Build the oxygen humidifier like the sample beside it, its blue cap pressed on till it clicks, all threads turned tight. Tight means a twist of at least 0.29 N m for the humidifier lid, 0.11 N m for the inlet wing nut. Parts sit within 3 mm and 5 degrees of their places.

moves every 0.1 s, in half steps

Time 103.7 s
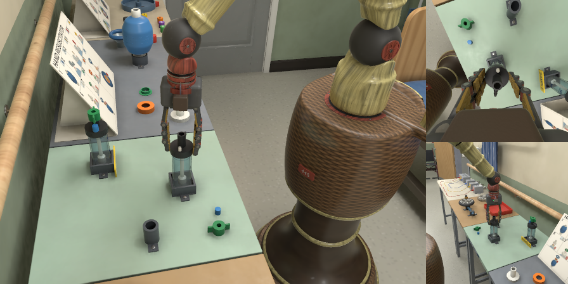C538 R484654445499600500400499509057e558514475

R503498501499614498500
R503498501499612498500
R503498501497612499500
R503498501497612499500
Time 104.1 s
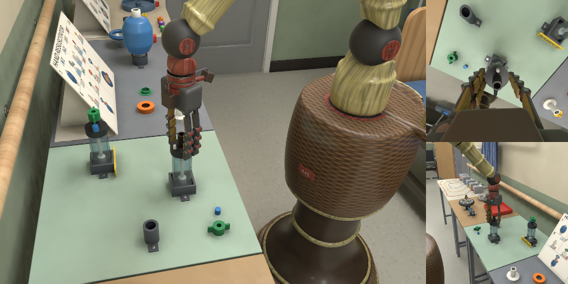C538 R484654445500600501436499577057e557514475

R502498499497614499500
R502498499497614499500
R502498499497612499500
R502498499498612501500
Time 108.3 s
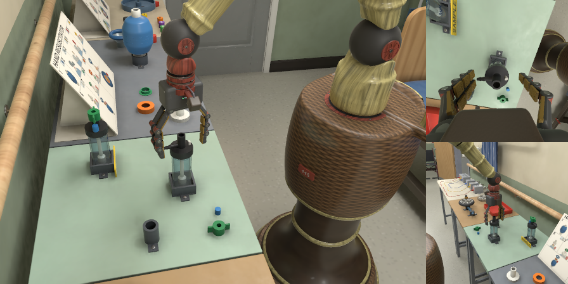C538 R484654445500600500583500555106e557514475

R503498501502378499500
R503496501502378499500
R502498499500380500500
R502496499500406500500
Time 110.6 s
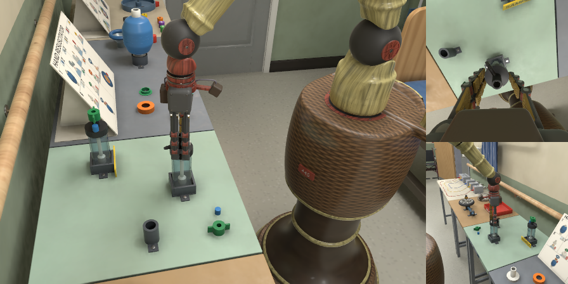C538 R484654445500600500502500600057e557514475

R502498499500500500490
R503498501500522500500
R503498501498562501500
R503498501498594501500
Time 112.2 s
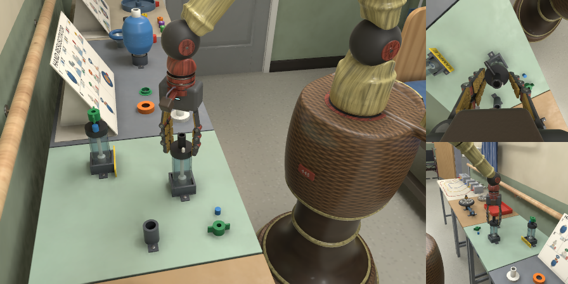C538 R484654445500600500596500472057e557514475

R503498503500522500500
R503498503500516500500
hold
hold
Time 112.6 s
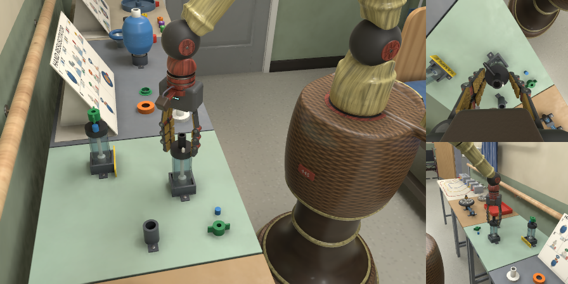C538 R484654445500600500592500461058e557514475

hold
R503498501500506500510
hold
hold
hold
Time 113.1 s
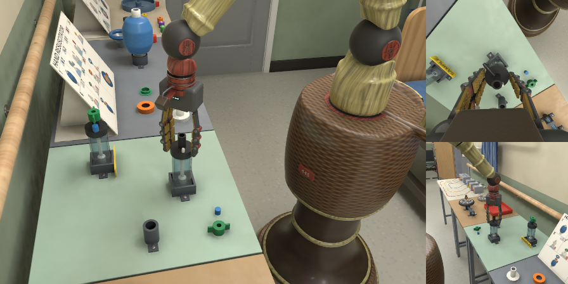C538 R484654445500600500592500460059e557514475

R503496501500502500500
hold
hold
hold
R501480502
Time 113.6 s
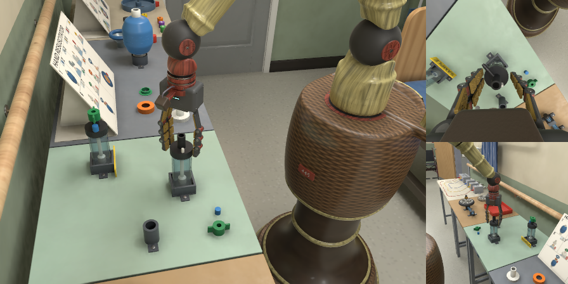C538 R485654445500600500591500459068e557514475

R501460502
R502430499
R509416495497498503500
R527430474494490515500
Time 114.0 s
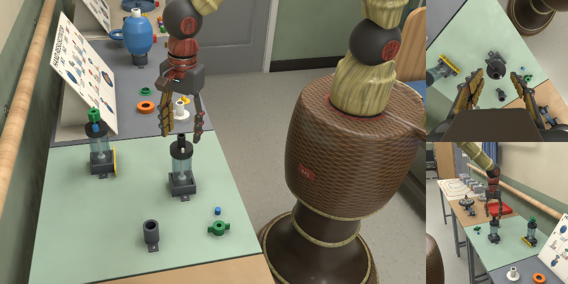C538 R485641444498600498592501460068e563509478

R552460452489482525500
R574488430487474530500
R578502424487470530500
R574530430490470520500
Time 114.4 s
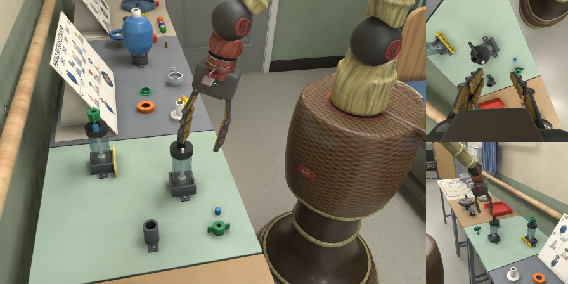C538 R499640430479597489595518476068e580504480

R562556440496472508500
R546586455501478497500
R532604469506482492500
R522610482513486481500
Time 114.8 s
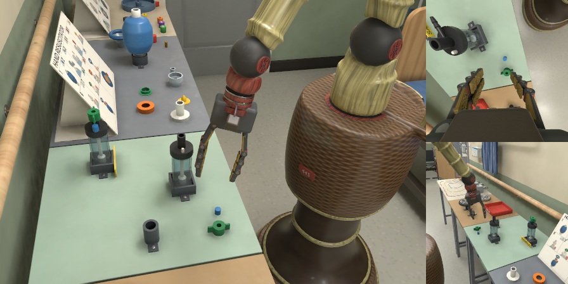C538 R507657422483598488598516491068e576508473

R516604493519490473500
R508588498519494473500
R505572503515496480500
R503550503507496489500
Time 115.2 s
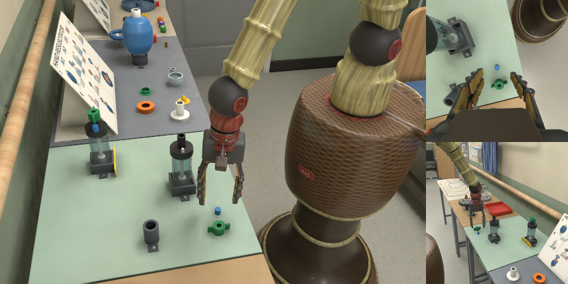C538 R509675421499600500600501496068e561520460

R503532503
R501514504
hold
hold
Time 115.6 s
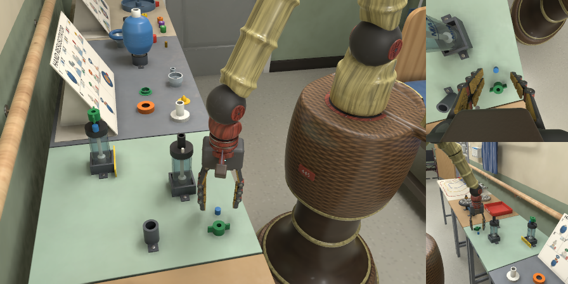C538 R509678421500600500600500497068e558523458

hold
hold
hold
R499498503
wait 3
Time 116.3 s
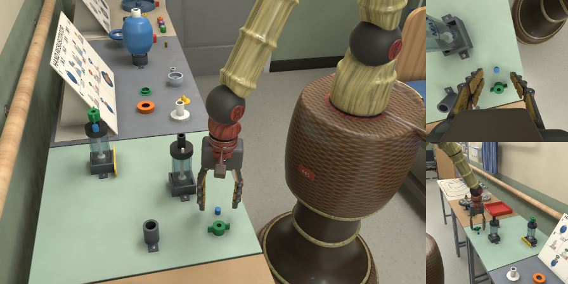C538 R509678421500600500600500497068e558523458

R499506504500500500470
R499516504
R499528503
R501532502
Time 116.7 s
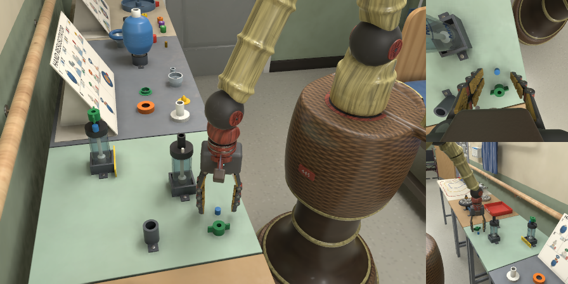C538 R509681421500600500600500497068e556525457

R501528502
R501516502
R501506502
hold
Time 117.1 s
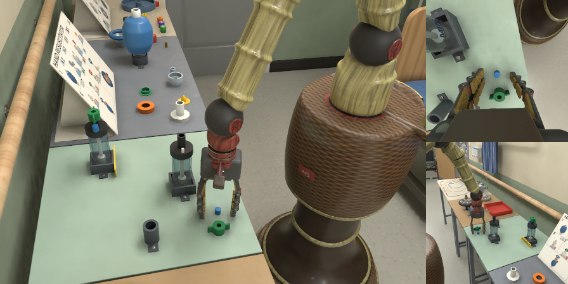C538 R509686421500600500600500497061e554528456

hold
hold
hold
hold
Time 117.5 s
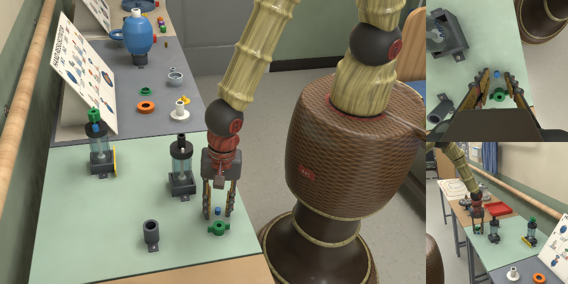C538 R509686421500600500600500497038e554528456

hold
R501496502500500500463
hold
hold
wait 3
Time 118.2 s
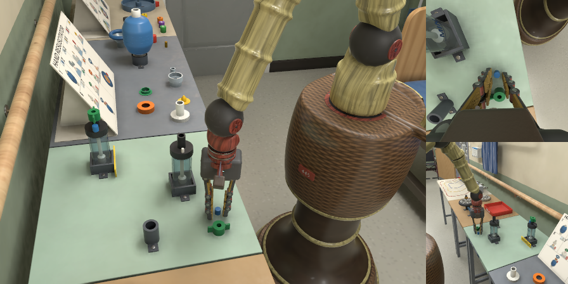C538 R509686421500600500600500497021e554528456

hold
hold
hold
hold
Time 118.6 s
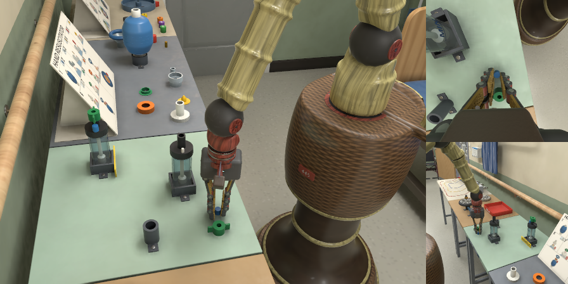C538 R509686421500600500600500497015e554528456

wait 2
R501480502500498500500
R499460504500492500500
R492428509500478500500e528468527
R486408515500464500500
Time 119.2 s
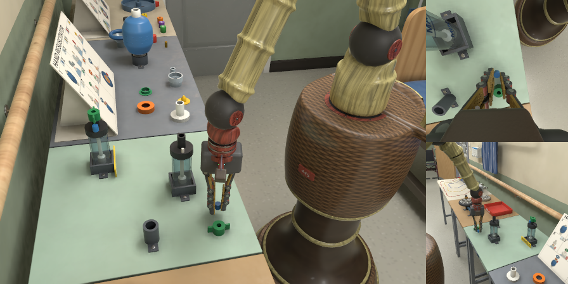C538 R508679422500600500600500504015e557524459

R473394526500452500500
R459394534500446500500
R445402545502442499500
R436410550502442499500
